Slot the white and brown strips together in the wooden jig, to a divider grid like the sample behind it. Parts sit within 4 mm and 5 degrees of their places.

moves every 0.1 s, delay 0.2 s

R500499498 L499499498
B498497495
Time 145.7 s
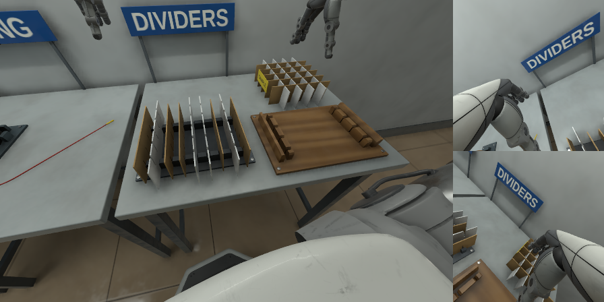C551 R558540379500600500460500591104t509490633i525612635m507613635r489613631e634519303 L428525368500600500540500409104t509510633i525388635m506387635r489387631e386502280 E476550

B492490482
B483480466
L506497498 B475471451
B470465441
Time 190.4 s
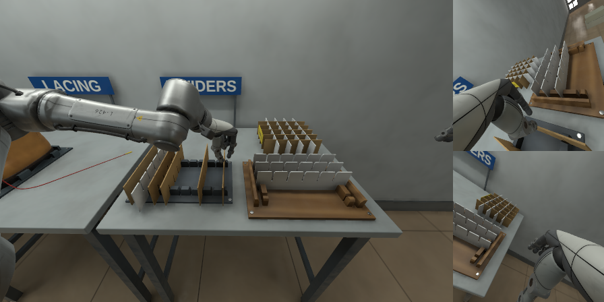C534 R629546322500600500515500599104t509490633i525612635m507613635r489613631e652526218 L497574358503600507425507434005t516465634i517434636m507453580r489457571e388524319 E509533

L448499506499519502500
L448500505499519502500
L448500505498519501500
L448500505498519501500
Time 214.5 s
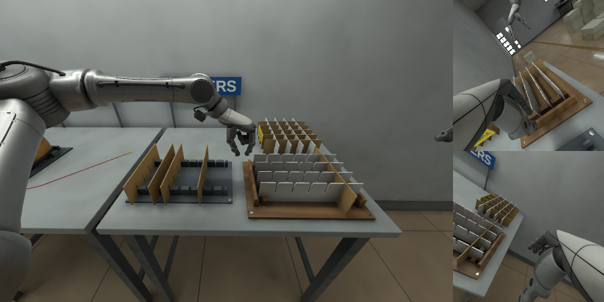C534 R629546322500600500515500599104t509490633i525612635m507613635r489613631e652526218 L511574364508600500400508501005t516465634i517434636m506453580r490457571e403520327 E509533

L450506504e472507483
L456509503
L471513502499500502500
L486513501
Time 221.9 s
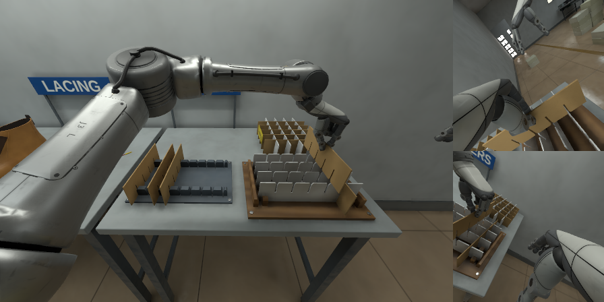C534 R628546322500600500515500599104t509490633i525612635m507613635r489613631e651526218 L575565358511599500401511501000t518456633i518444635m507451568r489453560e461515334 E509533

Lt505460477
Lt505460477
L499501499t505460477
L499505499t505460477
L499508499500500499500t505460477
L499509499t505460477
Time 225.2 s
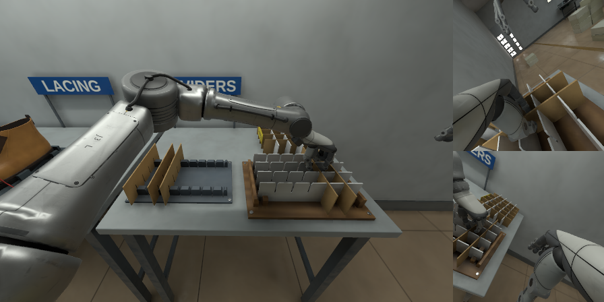C534 R628546322500600500515500599104t509490633i525612635m507613635r489613631e651526218 L575587358511599500401511501006t516465634i517433635m507453574r489457568e461525337 E509533

L467473501r500500501
L454484502500500501500e461490500
L447494503e455493499
L446498503m500500501
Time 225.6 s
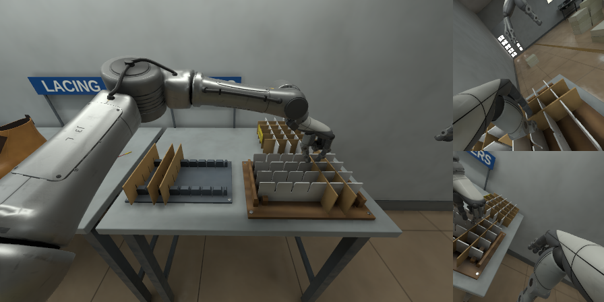C534 R628546322500600500515500599104t509490633i525612635m507613635r489613631e651525218 L568576358512599500401512501005t516464634i517434635m507453579r489456571e453518336 E509533

L446500503
L446500503500500502500e456503495
L446500503e457502492
L446500503499501502500e458504490
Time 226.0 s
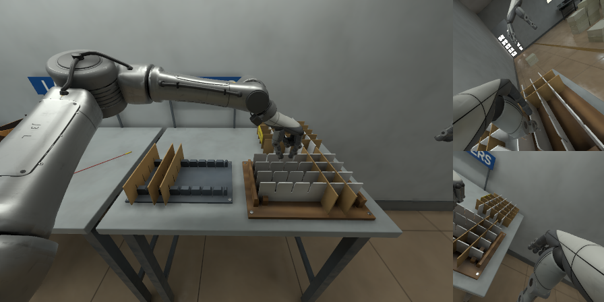C534 R628546322500600500515500599104t509490633i525612635m507613635r489613631e651526218 L545574360511599501401511500005t516465634i517434635m507453580r489456571e431516335 E509533

L445500503e459507489
L445500504e459507487
L445500504500500501500
L446500503500500502500
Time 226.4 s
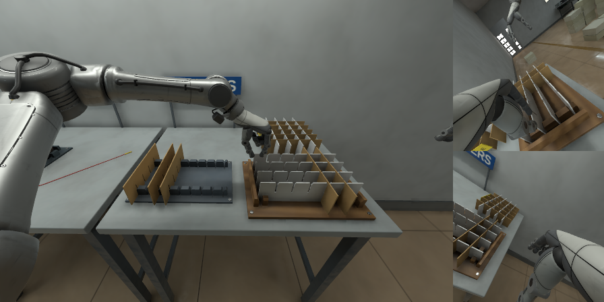C534 R629546322500600500515500599104t509490633i525612635m507613635r489613631e651526218 L522574361509600501400509501005t516465634i517434635m507453580r489456571e412517330 E509533

L446500503
L446500503e467505480
L445500504499500502500e469503478
L445499504e472505479
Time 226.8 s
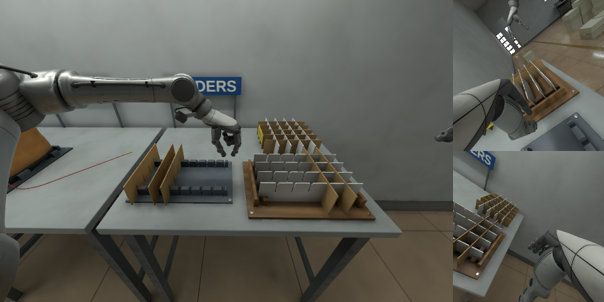C534 R629546322500600500515500599104t509490633i525612635m507613635r489613631e652526218 L499574363508600501400508501005t516465634i517434635m507453580r489456571e394521322 E509533

L445500504e473506478
L446501503e476505479
L448504503500501502500e479505480
L451508503e482505482
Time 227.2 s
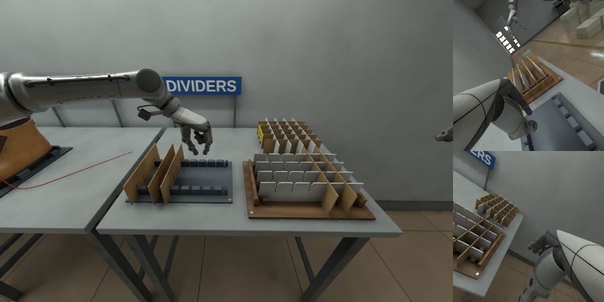C534 R629546322500600500515500599104t509490633i525612635m507613635r489613631e652526218 L476574365507600501400507501005t516465634i517434635m507453580r489456571e381522311 E509533

L462511503499500501500
L478513501
L491512500
hold
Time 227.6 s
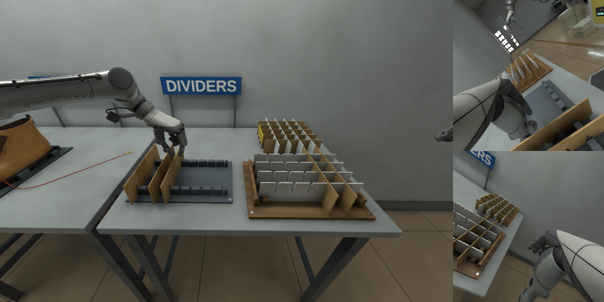C534 R629546322500600500515500599104t509490633i525612635m507613635r489613631e652526218 L456577366506600501400506501005t516465634i517434635m507453580r489456571e372524303 E509533

hold
hold
hold
hold
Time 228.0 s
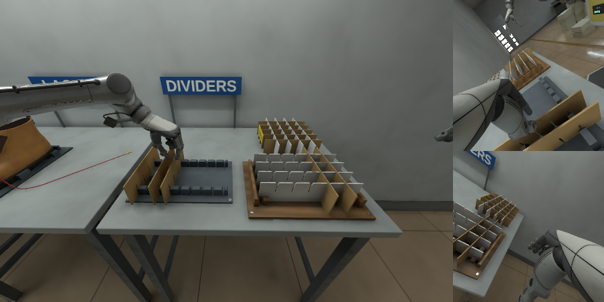C534 R629546322500600500515500599104t509490633i525612635m507613635r489613631e652526218 L454581366505600500400505501005t516465634i517434635m507453580r489456571e371525302 E509533

hold
L500500500
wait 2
L500499499
hold
L500500499
L499505499
L499511499
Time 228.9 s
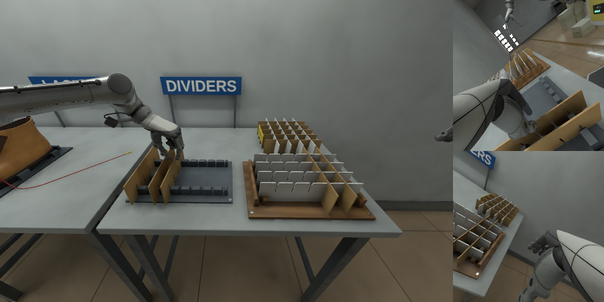C534 R629546322500600500515500599104t509490633i525612635m507613635r489613631e652526218 L454581367505600500400505501005t516465634i517434635m507453580r489456571e372525303 E509533

L499514499
L499514499
L500511499
L500507499
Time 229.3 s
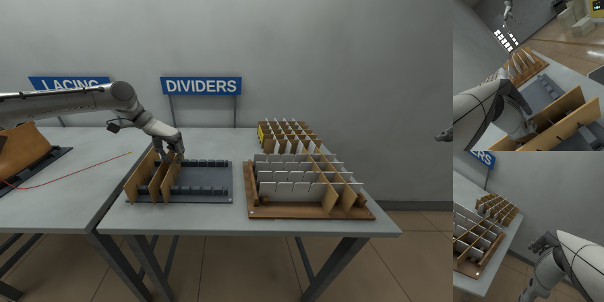C534 R629546322500600500515500599104t509490633i525612635m507613635r489613631e652526218 L454586367505600500400505501005t516465634i517434635m507453580r489456571e371527303 E509533

hold
hold
Lt500498500i500502500
Lt501495500i501505500
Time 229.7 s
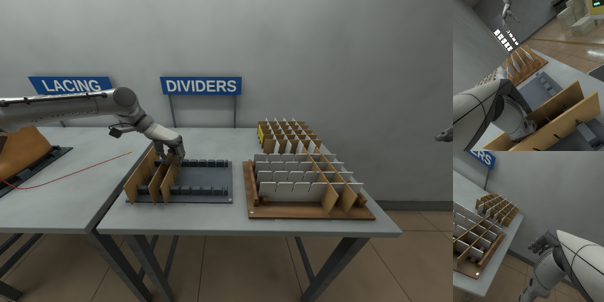C534 R629546322500600500515500599104t509490633i525612635m507613635r489613631e652526218 L454589367505600500400505501005t516465634i517434635m507453580r489456571e371528303 E509533

hold
Lt501495500i501505500
Lt500496500i500505500
Lt501496500i500505500
Lt501496500i501505500
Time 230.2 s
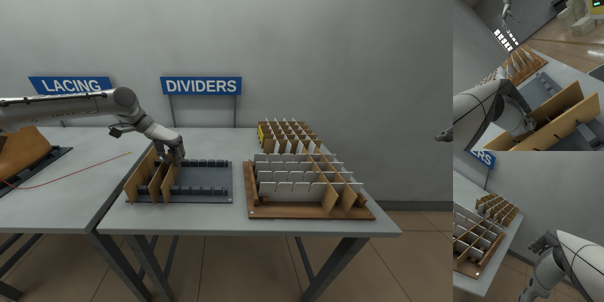C534 R629546322500600500515500599104t509490633i525612635m507613635r489613631e652526218 L454589367505600500400505501000t517460634i518439636m507453580r489456571e371528303 E509533

Lt501491497i502509497m500500499r500500499
Lt503475488i505525487m500500497r500500497
Lt505461477i508538475m500500496
Lt506458474i509540472r500500497
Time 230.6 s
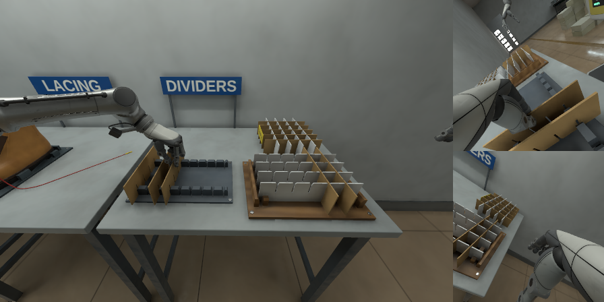C534 R629546322500600500515500599104t509490633i525612635m507613635r489613631e652526218 L454588367505600500400505501000t517457635i518442636m507453580r489456571e371528303 E509533

L500498498t506459475i509540473m500500497r500500497
L500490498t505460476m500500497r500500497
L499481499t505461476m500500497r500500497
L499472499t505461476m500500497r500499497
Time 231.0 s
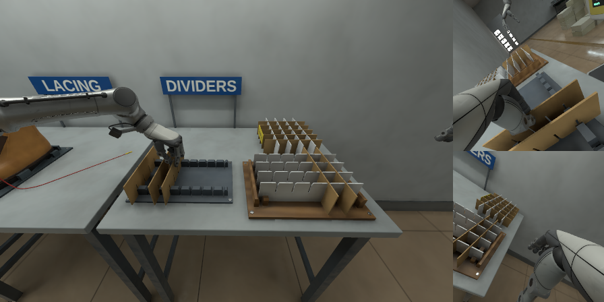C534 R629546322500600500515500599104t509490633i525612635m507613635r489613631e652526218 L454588366505600500400505501000t518455633i518443635m507452576r489456567e371528303 E509533

L502465499t505461476m500500497r500499497e505486500
L510459499t505461476i509541472m500500497r500499497
L520456498t505461476m500500497
L533465496t505461477m500500497r500499498
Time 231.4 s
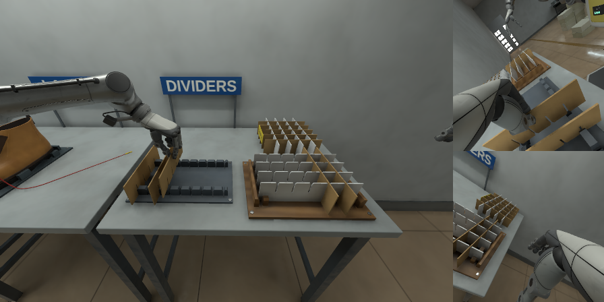C534 R629546322500600500515500599104t509490633i525612635m507613635r489613631e652526218 L454577366505600500400505501000t518455633i518443635m507452572r489456563e372524302 E509533

L544477495t505461477m500499498
L550489495t505461477m500499498r500498499e525491522
L552496495500500499500t505461477e527493523
L552498495t505461477e529494523
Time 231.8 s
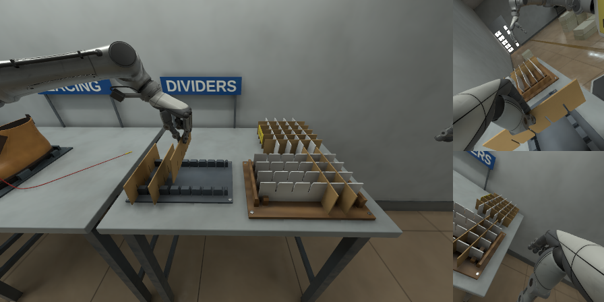C534 R629546322500600500515500599104t509490633i525612635m507613635r489613631e652526218 L468563365505600500400505501000t518455633i518443635m507452569r489454561e378519308 E509533

L552499494500500498500t505461477e530495522
L552500494t505461477e532495521
L552500495501500498500t505461477e535495521
L552500495t505461477e536496520
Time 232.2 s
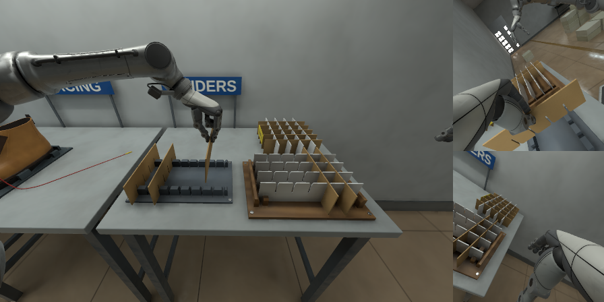C534 R629546322500600500515500599104t509490633i525612635m507613635r489613631e652526218 L491562363506600499400506501000t518455633i518443635m507451568r489453560e391516317 E509533

L552500495t505461477e538496518
L552500495500499498500t505461477e541496517
L552500495t505461477e542496515
L551500495501500498500t505461477e543497513
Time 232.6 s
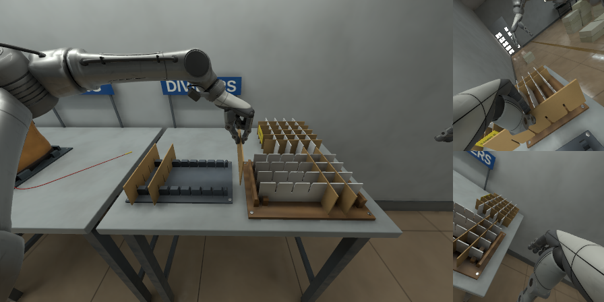C534 R629546322500600500515500599104t509490633i525612635m507613635r489613631e652526218 L514562362507600500400507501000t518455633i518443635m507451568r489453560e407513326 E509533

L551500495t505461477e544499511
L551500495t505461477e546499509
L551500495501500498500t505461477i509542472e547500507
L549501495t505461477e545503506
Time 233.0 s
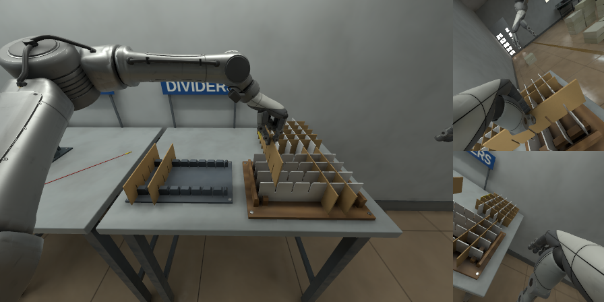C534 R629546322500600500515500599104t509490633i525612635m507613635r489613631e651526218 L537562360508600499400508501000t518455633i518443635m507451568r489453560e426511331 E509533

L544504496t505461477e541505504
L531507498t504461477e530505502
L517509499t504461477
L506505499t504461477
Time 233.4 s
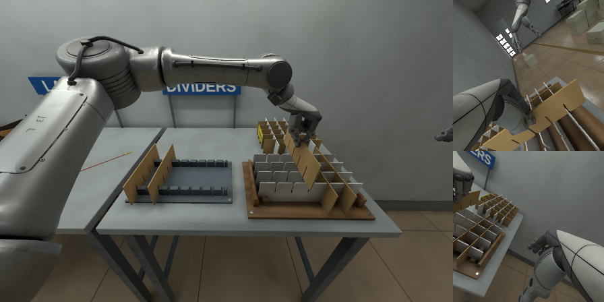C534 R628546322500600500515500599104t509490633i525612635m507613635r489613631e651526218 L558563358509600500400509501000t518455633i518443635m507451568r489453560e445511334 E509533

Lt504461477
Lt504461477
L498499499500500499500t504461477
Lt504461477
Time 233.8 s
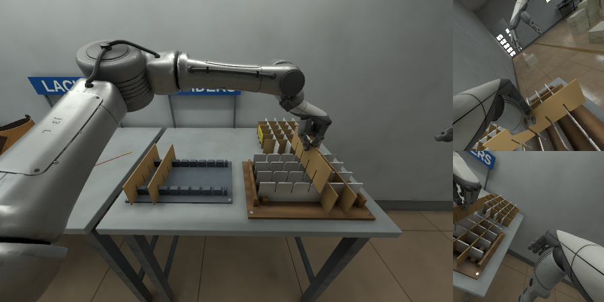C534 R628546322500600500515500599104t509490633i525612635m507613635r489613631e651526218 L563565358509600500400509501000t518455633i518443635m507451568r489453560e450512334 E509533

L499500500500500499500t504461477
L498502500500500498500t504461477
L496505499500499497500t504461477
L496508499500499497500t504461477
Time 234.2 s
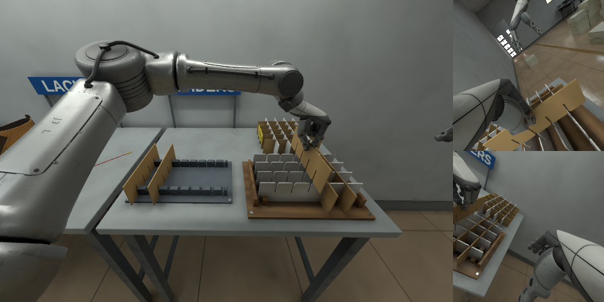C534 R628546322500600500515500599104t509490633i525612635m507613635r489613631e651526218 L563566358510599500401510501000t518455633i518443635m507451567r489453560e449513334 E509533

L498510499t504461477
L499515499t504462477i509542471
L499519499t504462477
L499522499t504461477e504509503
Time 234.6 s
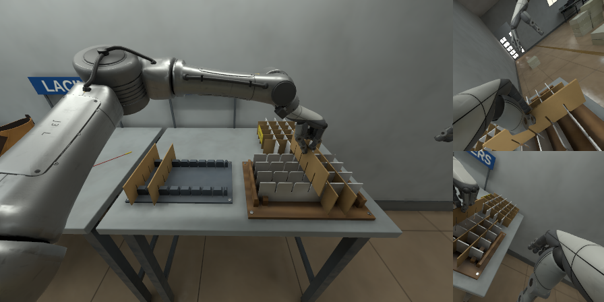C534 R628546322500600500515500599104t509490633i525612635m507613635r489613631e651526218 L563569358514599500401514500000t518455633i518443635m507451567r489453560e447515335 E509533

L499524499t504461477e504510503
L499525499t504461477e504512504
L499525499t504462477e504512504
L499519499t504462477e503510503
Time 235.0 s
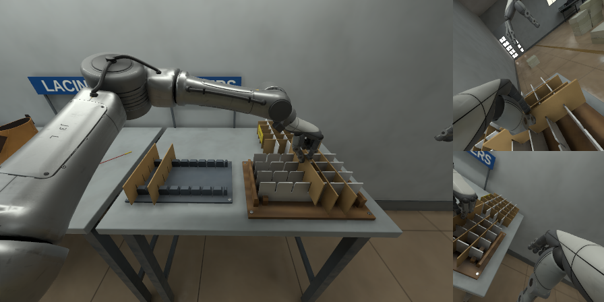C534 R628546322500600500515500599104t509490633i525612635m507613635r489613631e651525218 L563579358514599500401514500000t518455633i518443635m507451567r489453560e447518336 E509533

L498512499t504462477e503506502
L499505499t504461477
Lt504462477
Lt504462477
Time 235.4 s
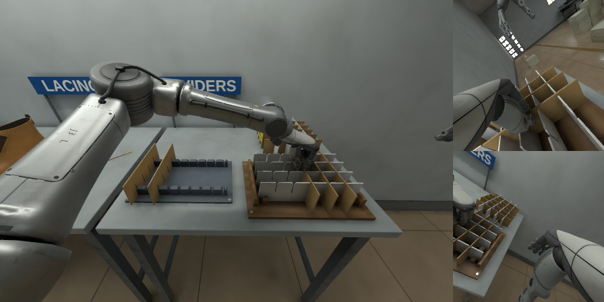C534 R628546322500600500515500599104t509490633i525612635m507613635r489613631e651526217 L563587358514599500401514500000t518455633i518443635m507451567r489453560e448521337 E509533

Lt504462477
Lt504462477
Lt504462477
L498500499t504462478
Lt504462478
Lt504462478
Lt504462478
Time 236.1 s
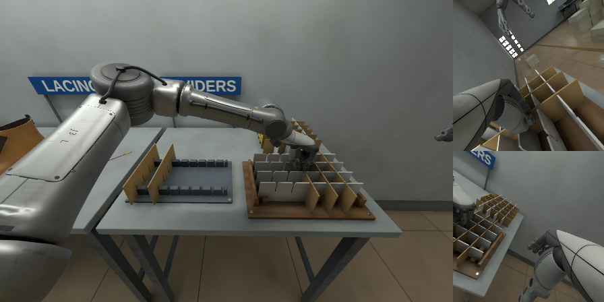C534 R628546322500600500515500599104t509490633i525612635m507613635r489613631e651526218 L563588358514599500401514500000t518455633i518443635m507451567r489453560e448521337 E509533

Lt504462478
Lt504462478
Lt501479491i504524489
Lt500501500i500501500
Li500499500
hold
Lt500500499i500500499
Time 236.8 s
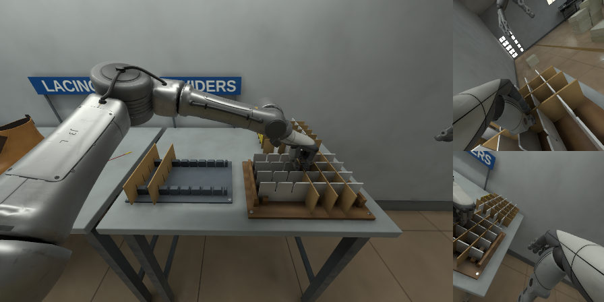C534 R628546322500600500515500599104t509490633i525612635m507613635r489613631e651526218 L563588358514599500401514500000t517456634i518442636m507451567r489453560e448521337 E509533

Li500500499
Lt499505500i499496500m500500501
Lt499508501i499493500m500500502r500502505
Lm500502508
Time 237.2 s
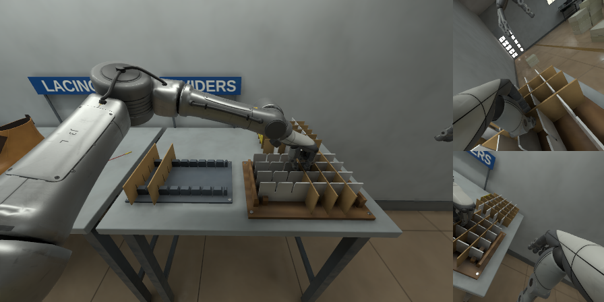C534 R628546322500600500515500599104t509490633i525612635m507613635r489613631e651525218 L563588358514599500401514500000t517457633i518440635m507451567r489453560e448521337 E509533

Lt499504501i499497500m500501505r500501506
L499493499t500501500m499501507r500501506
L499482499m499500506
L491473499r500501504
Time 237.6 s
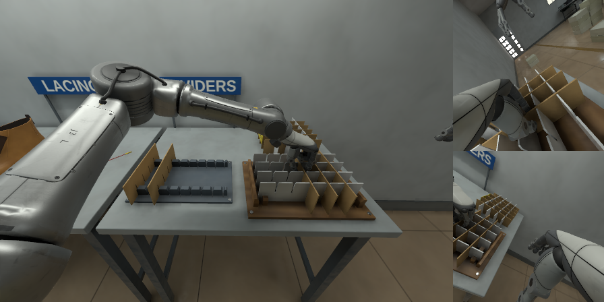C534 R628546322500600500515500599104t509490633i525612635m507613635r489613631e651526218 L563588358514599500401514500006t516465634i517434635m507453574r489455566e448521337 E509533

L477469501r500501502
L462474502500501501500m500500501e468491496
L451485503m500500501e459495495
L445494503e454500494
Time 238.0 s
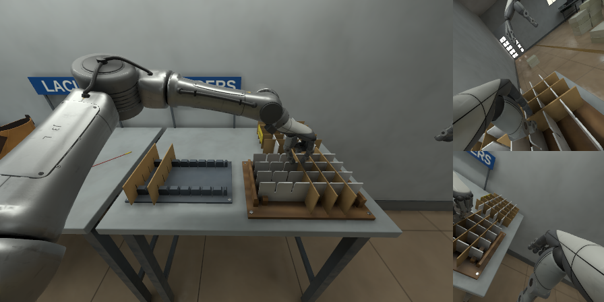C534 R628546322500600500515500599104t509490633i525612635m507613635r489613631e651526218 L556577358514599500401514500005t516465634i517434635m506453579r489456571e442518336 E509533

L443498504499500502500
L443499504
L443500504500500502500e455506488
L442499504e456505485
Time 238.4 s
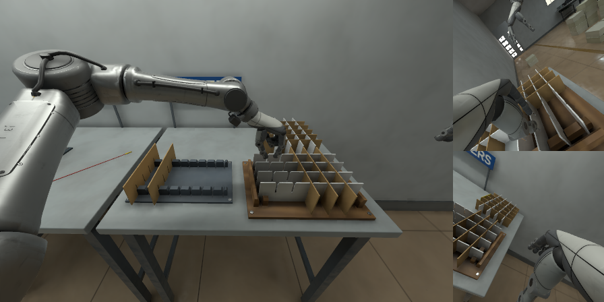C534 R628546322500600500515500599104t509490633i525612635m507613635r489613631e651526218 L533574360512599500401512501005t516465634i517434635m507453580r489457571e423516333 E509533

L442499504499501502500e459506484
L442500504499501502500e461507482
L443500504499500502500e463507481
L443500503499500502500e465506479
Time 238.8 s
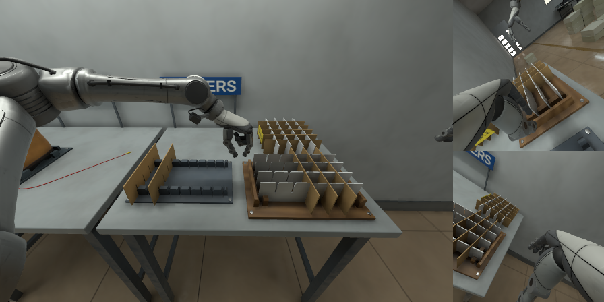C534 R629546322500600500515500599104t509490633i525612635m507613635r489613631e652526218 L508574362510599500401510501005t516465634i517434635m507453580r489457571e403518326 E509533

L443499504500500502500
L442500504500500502500
L442500504499501502500
L442500504499501502500e476504478
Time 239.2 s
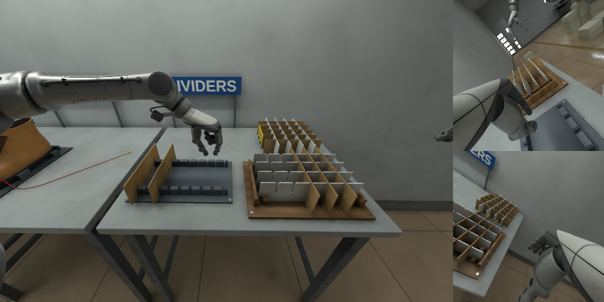C534 R629546322500600500515500599104t509490633i525612635m507613635r489613631e652526218 L484574364509600501400508501005t516465634i517434635m507453580r489457571e387521316 E509533

L443500504500500502500e479501478
L444503504500500502500e481503479
L447507504499500502500e484505482
L458511503499500502500
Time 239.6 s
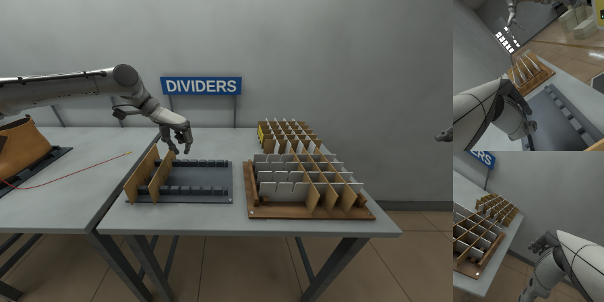C534 R629546322500600500515500599104t509490633i525612635m507613635r489613631e652526218 L460574366507600501400507501005t516465634i517434635m507453580r489457571e375523305 E509533

L476514501
L489512501
L497506500
hold
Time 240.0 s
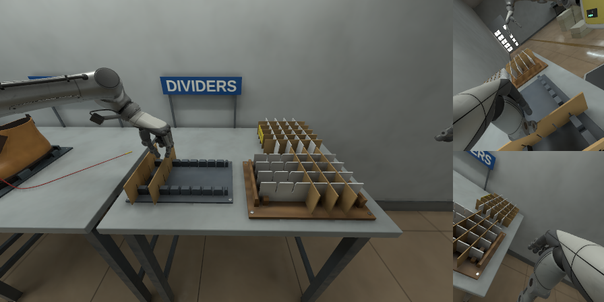C534 R629545322500600500515500599104t509490633i525612635m507613635r489613631e652526218 L445580367505600500400505501005t516465634i517434635m507453580r489457571e369525299 E509533

hold
hold
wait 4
L500505499
L500511498501500499500
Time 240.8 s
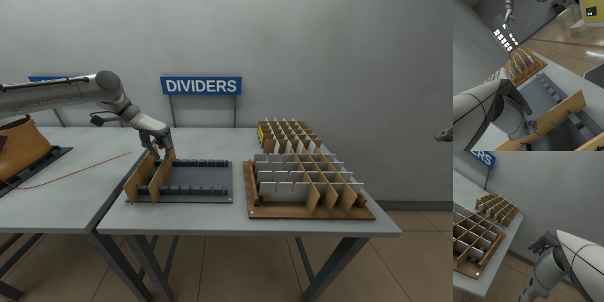C534 R629546322500600500515500599104t509490633i525612635m507613635r489613631e652526218 L445580367505600499400505501005t516465634i517434635m507453580r489457571e369525299 E509533

L500515498
L500516498
L500512499
L499507499
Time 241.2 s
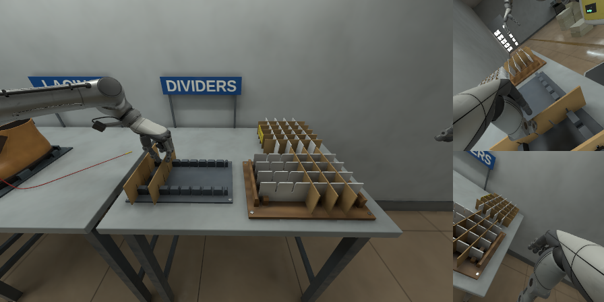C534 R629546322500600500515500599104t509490633i525612635m507613635r489613631e652526218 L445585367505600500400505501005t516465634i517434635m507453580r489457571e368527299 E509533

hold
hold
Li500501500
Lt500497500i500504500
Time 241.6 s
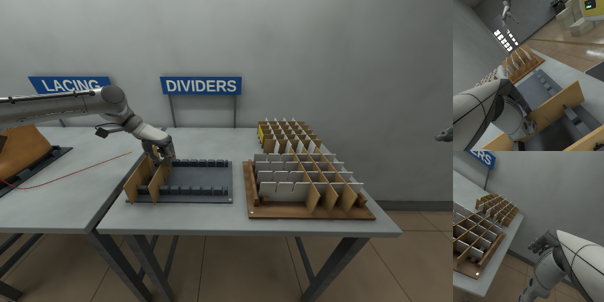C534 R629546322500600500515500599104t509490633i525612635m507613635r489613631e652526218 L445589367505600500400505501005t516465634i517434635m507453580r489457571e368528299 E509533

hold
Lt501497500i501505500
Lt501497500i501505500
Li500505500
Lt500497501i500505500
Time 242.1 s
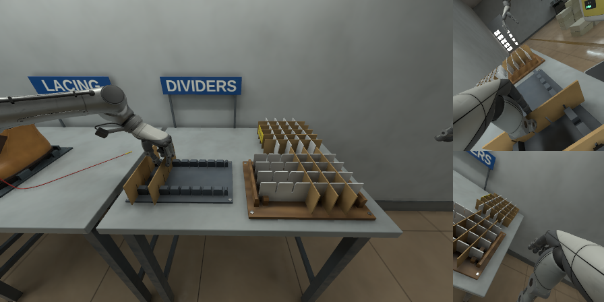C534 R629546322500600500515500599104t509490633i525612635m507613635r489613631e652526218 L445588367505600500400505501000t517462634i517438635m507453580r489457571e368528299 E509533

Lt500497501i500504500
Lt501496500
Lt501485494i503517493m500500499r500500499
L500500500t504469485i507532483m500500496r500500497
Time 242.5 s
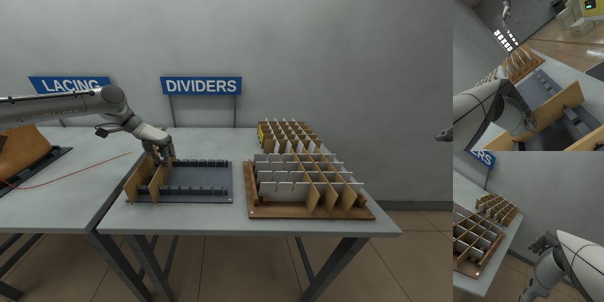C534 R629546322500600500515500599104t509490633i525612635m507613635r489613631e652526218 L445588367505600500400505501000t517460635i518442636m506453580r489457571e368528299 E509533

Lt506458475i510542471
Lt506459475m500500497r500500497
Lt506458475i510542472m500500497r500500497
Lt506459476m500500497r500500497
